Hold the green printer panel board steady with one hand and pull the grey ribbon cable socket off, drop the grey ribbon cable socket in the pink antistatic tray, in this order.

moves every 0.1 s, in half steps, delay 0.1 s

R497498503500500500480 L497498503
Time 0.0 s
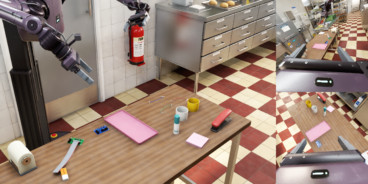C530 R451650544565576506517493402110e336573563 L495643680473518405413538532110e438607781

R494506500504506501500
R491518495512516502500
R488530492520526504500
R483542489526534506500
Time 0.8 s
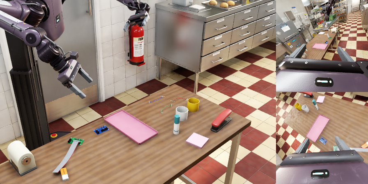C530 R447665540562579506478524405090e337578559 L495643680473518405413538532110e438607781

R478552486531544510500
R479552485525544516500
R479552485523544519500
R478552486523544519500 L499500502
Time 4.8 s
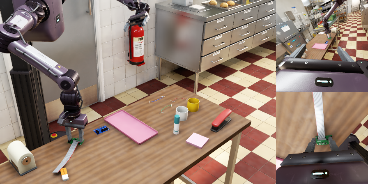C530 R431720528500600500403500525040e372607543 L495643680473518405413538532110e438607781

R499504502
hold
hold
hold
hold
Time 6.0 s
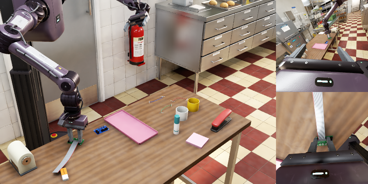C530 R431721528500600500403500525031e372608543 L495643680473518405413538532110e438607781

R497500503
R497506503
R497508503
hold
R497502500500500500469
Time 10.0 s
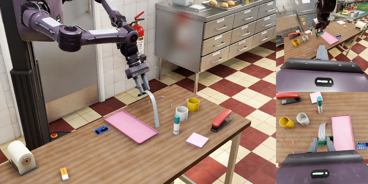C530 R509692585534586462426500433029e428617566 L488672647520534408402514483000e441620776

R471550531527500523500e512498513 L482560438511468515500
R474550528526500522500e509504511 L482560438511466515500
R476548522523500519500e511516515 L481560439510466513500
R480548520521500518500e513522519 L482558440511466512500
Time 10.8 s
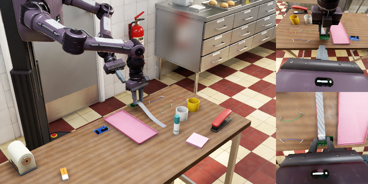C530 R500714594505600494426500433029e431621571 L482700619551555433420500440000e448640744

R491526508509500508500 L524560450503490503500
R493524505505500504500 L529552459
R496520505502500501500 L525538471
R496514505 L517526483
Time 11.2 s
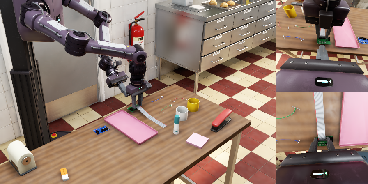C530 R499720595500600500426500433029e433625574 L487713608554557438425500434000e446647727

R497506503 L508512494
L501502498
hold
hold
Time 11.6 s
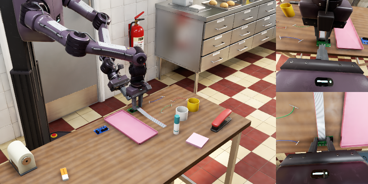C530 R499722595500600500426500433029e433626575 L489716606554557438424500435000e445648722

R497496500
hold
L497496503
R496496502 L496496505
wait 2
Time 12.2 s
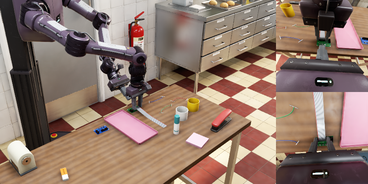C530 R499722595500600500426500433029e433626575 L489715606554557438424500435000e445648722

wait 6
R497498503
hold
hold
hold
L510504488
L523512473
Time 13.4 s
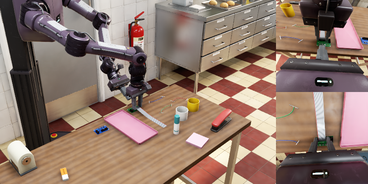C530 R499722595500600500426500433029e433626575 L490716606554557438424500435000e445648723

L527516465
L526518469
L515520482
L505520494
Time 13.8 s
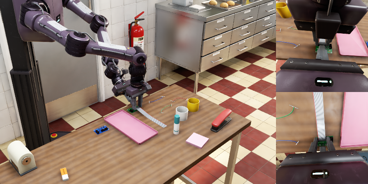C530 R499722595500600500426500433029e433626575 L496720598554557438424500435000e442649712

L499516502
L496512505
L496516507
L495522509
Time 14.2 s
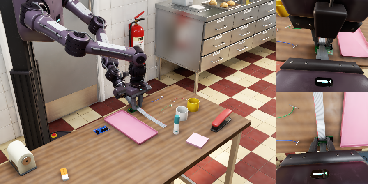C530 R499722595500600500426500433029e433626574 L496722598554556437424500434000e440650709

L494526510
L494530510
hold
hold
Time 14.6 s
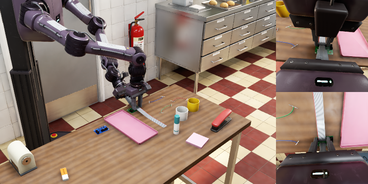C530 R499722595500600499426500433029e433626575 L496722598555554436425499434000e439650708

R499496502 L492538512
L493542515
R500492500 L493544515
R500488500
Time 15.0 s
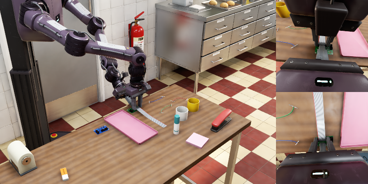C530 R499722595500600500426500433029e433626575 L496722598555553436425499434000e439651708

R500482500
R500474500
R501466498
R501464498
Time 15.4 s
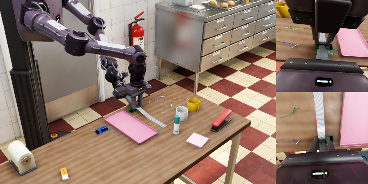C530 R499720595500600500426500433029e433625575 L496722598555553436425499434000e439651708

R500486500
hold
hold
hold
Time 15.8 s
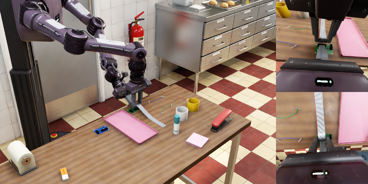C530 R499716595500600500426500433029e433624574 L496722598555553436425499434000e439651708

R500498500
hold
R504500498
hold
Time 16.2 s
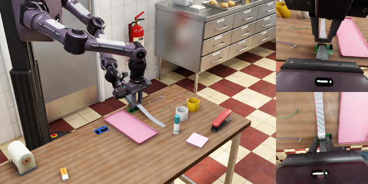C530 R499716595500600500426500433029e433623574 L496722598555553436425499434000e439651708

hold
R501500498
hold
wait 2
R504478495498500499500 L492532512
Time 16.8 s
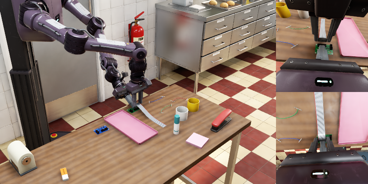C530 R499716595500600500426500433029e433623574 L496722598555553436425499434000e439651708

R506456490495500496500 L494522510
R503442484488500490500 L494508508
R494436479480500483500e474462462 L495492506
R487434476477500478500e471450460 L495472506
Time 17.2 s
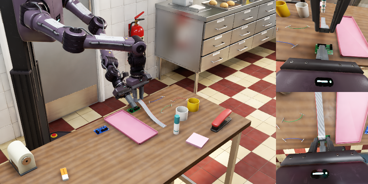C530 R501707592506600493426500433029e431620570 L496722598554556437424500435000e440650709

R481434473474500475500e473442464 L495454509
R479436472473500477500e478446473 L488454529
R480442470473500477500e478460479 L485462555
R483450465473500477500e476476479 L486458575
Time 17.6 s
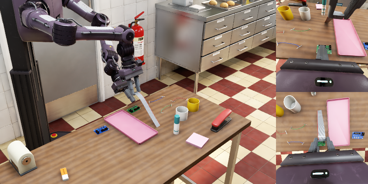C530 R497692585524594474426501433029e424608562 L495714602554557438424500434000e444647715

R481458455473500477500e470488477 L489456588500500500540
R478468445473498477500e465494473 L499452591500500500540
R478478439472498474500e459502471 L511452593500500500540
R476492438472500474500e462508473 L519454592500500500540
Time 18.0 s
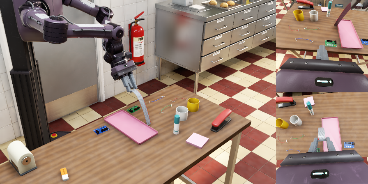C530 R493684574540580456427500432029e417604556 L494704621554557438424500434000e448642736

R473506446474500475500 L523456590500500500540
R465532470480500483500 L524462580500500500540
R456558499488500490500 L520468569500500500540
R457572524 L516474553500500500540
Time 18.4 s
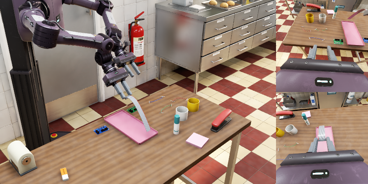C530 R487689564552565444426500432029e408607551 L498695639554557438425500434042e447635755

R459576536 L509484536500500500540
R465572536 L504492519500500500540
R470568532 L499496507500502500532
R475560526
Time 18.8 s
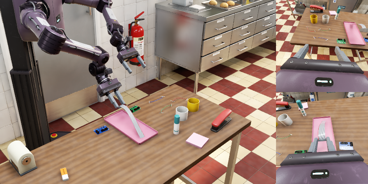C530 R479705571552563443427500432029e412614553 L501692646554557438424500435100e446632762

R479552522e529520522
R487542515
R491536511 L499500502
R495528506
